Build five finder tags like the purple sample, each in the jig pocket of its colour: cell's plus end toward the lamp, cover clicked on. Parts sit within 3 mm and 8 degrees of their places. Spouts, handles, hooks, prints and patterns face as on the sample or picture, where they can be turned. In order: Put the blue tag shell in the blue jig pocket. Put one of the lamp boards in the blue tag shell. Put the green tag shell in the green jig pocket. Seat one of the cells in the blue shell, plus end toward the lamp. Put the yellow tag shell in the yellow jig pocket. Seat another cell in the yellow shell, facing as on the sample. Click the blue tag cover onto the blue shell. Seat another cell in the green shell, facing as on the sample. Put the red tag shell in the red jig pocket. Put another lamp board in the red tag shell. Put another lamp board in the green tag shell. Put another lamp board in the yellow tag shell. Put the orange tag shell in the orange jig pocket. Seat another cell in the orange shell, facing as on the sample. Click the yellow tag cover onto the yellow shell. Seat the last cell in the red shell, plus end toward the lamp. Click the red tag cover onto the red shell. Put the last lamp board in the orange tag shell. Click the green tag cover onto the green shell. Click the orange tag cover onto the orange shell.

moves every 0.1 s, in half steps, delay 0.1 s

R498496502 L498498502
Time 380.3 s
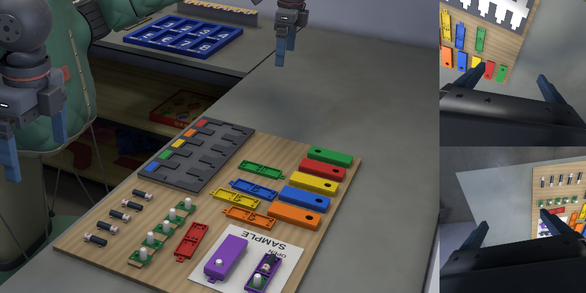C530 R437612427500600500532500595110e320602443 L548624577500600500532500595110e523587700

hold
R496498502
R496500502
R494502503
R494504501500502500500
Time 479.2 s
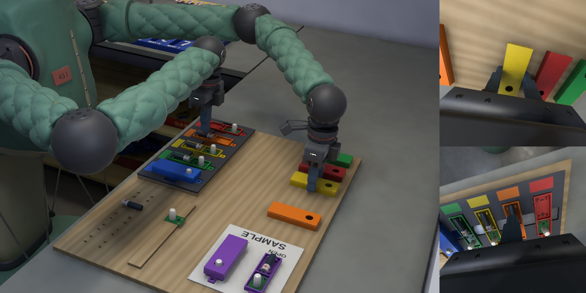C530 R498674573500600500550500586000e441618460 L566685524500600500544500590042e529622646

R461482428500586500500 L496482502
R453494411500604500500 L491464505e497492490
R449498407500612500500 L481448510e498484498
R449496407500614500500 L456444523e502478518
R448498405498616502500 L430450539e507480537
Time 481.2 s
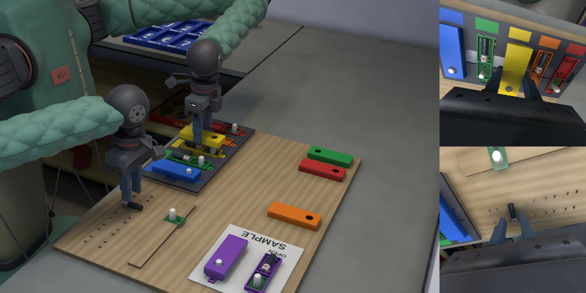C530 R460678497500600500457500410028e353629432 L497673558499600500544500590042e531608679

hold
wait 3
R500496504 L498498502
hold
hold
hold
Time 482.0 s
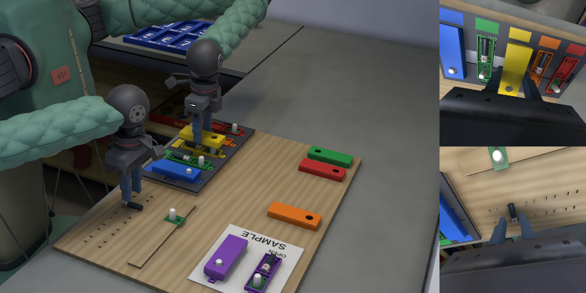C530 R460677498500600500457500410028e353629432 L497673558499600500544500590042e531608679

R498504502 L498504500
R498512502 L498510500
R498522502 L498516502
R500524502 L500518502
R498522502 L500518502
R498516502 L498514502
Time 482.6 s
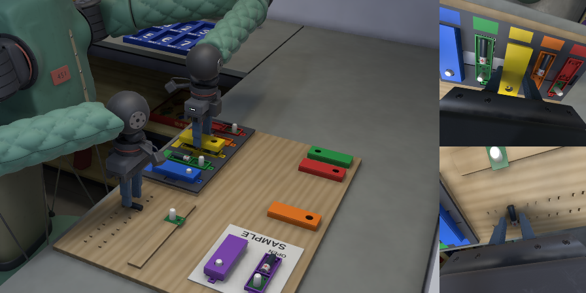C530 R460682498500600500457500410028e353630432 L497677557499600500544500590042e532610678

R498510502 L498510502
R500504502 L498508502
L498508502
L498504502
L498500502
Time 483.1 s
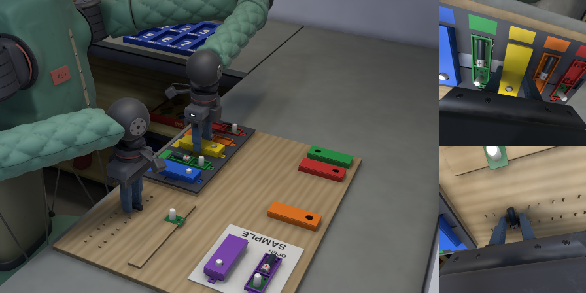C530 R460685498500600500457500410028e353631432 L497680557499600500544500590042e532612678

hold
hold
R498498502500500500479 L498504502
L498512502
L498518504e501512492
L498526504
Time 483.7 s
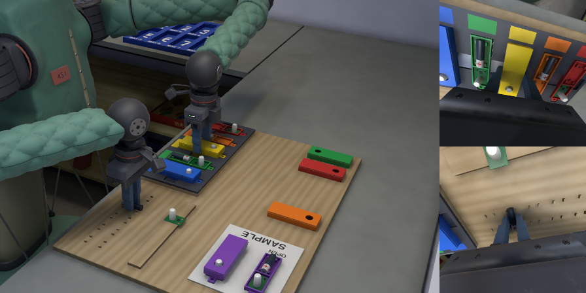C530 R460685498500600500457500410013e353631432 L497681557500600500544500590042e532612678

L498528504
L498530504
L498532504
hold
hold
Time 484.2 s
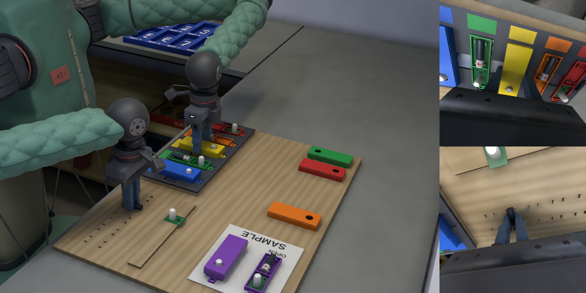C530 R460685498500600500457500410012e353631432 L497681557500600500544500590042e532612678

hold
L498516504
L498504504
L498500504
L498498504500500500510
L498496504500500500509
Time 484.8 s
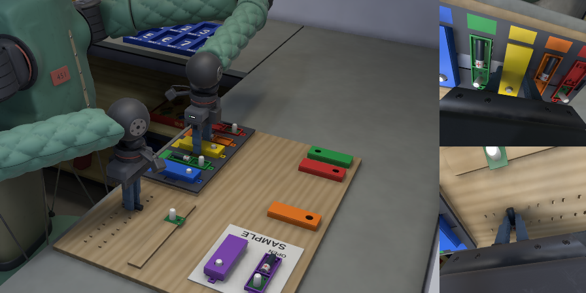C530 R460685498500600500457500410012e353631432 L497681557500600500544500590042e532612678

hold
L498496502
R498496502
R498490502 L498492502
R498482504 L500484502
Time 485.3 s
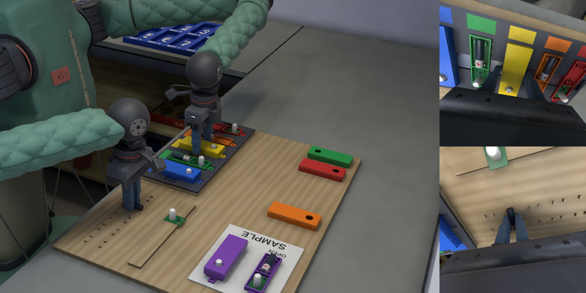C530 R460685498500600500457500410012e353631432 L497681557499600500544500590051e532612678

R501464508500496500500 L506466501
R506450517500486500500e526482501 L516450498500500500505
R519444540500462500500e550468500 L545446493
R532450567500438500500 L577454485
R545468591500414500500 L612470478e501504490
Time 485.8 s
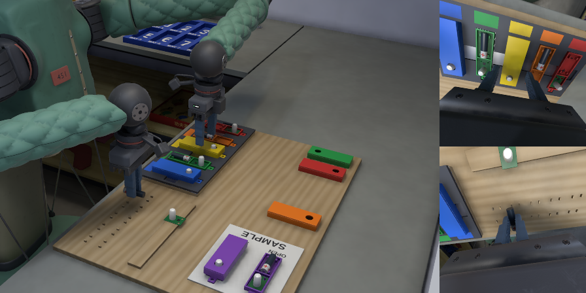C530 R462675503500600500473500404012e362625432 L503671556499600500544500590056e531608679

R553486608500398500500 L630488474e502512482
R556494618500386500500 L642496471e503518473
R556496618500386500500 L639498469e502518466
R557496620500384500500 L641496469
R557498620502386500500e644488543 L639500469
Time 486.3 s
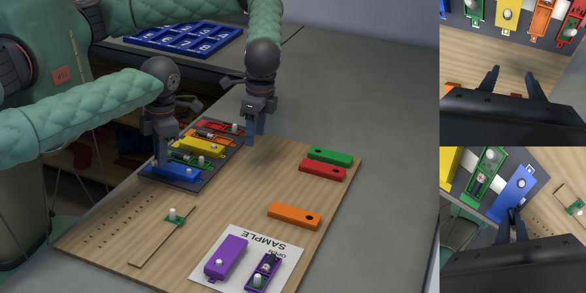C530 R476672530499600499561500421012e397618438 L537669548499600500544500590056e532610674

R557498620502386500500e643490553 L640510471
R557498620502384500500e640496560 L634522472
R556496618502386498500e635504568 L608530479
R556496618502386498500e630510573 L578534483
R556496618502386500500e624514578 L545524491
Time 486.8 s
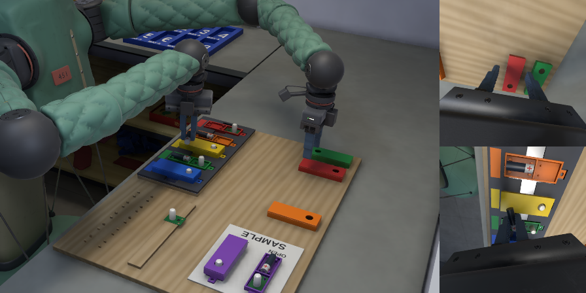C530 R491672560500600500600500510012e431615454 L570674542498600500544500590056e532617662

R555498618500386500500e621516584 L520512496
R549504607500396500500e604520580 L504504502
R544508595502408498500e587526572 L498500500
R530516565502436498500e559528551 L496498500500500498500
R519520538500462498500
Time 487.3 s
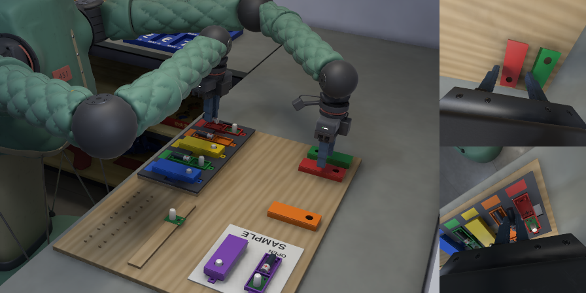C530 R504674587499600500554500584012e456618473 L574677541499600500544500590056e532618660

R506516515500482500500
R501510508
hold
hold
hold
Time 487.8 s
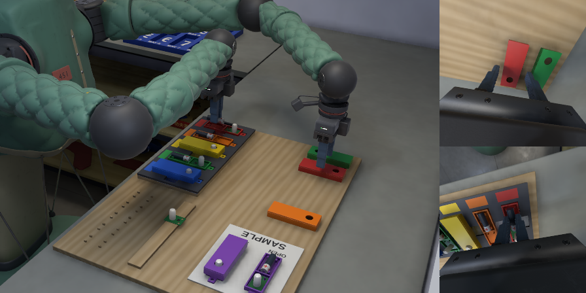C530 R506677590499600500543500590012e458620475 L574677541500600500544500590056e532618660

hold
hold
R498498500
L496498500
R498498500
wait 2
R498500502 L500504502
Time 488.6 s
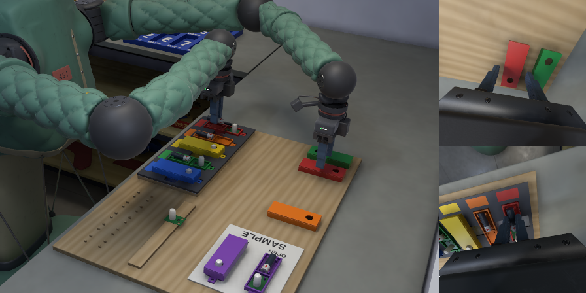C530 R506677589499600500543500590012e458620474 L574677540500600500544500590056e532618660

R500504502 L498512502
R500508502 L498522502
R500510502 L498526502
R498510502 L498524502
R498508502 L498518502
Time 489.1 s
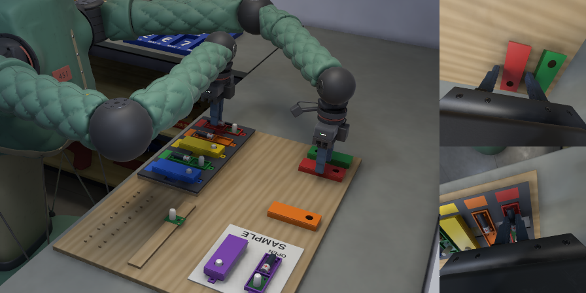C530 R506680589499600500543500590012e458621474 L574682540500600500544500590056e532621660

R498504502 L498510502
R498502502 L498506504
hold
hold
hold
